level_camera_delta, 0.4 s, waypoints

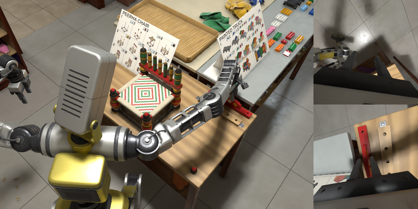R 397 1096 923, 29 96 -6, -62 14 -77, 25. L -609 1007 850, 0 100 0, 1 0 100, 54. Base. Camera 1899, 0 78 62, 100 0 0

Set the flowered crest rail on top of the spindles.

R509546501500500500500 L500500500 B500500500
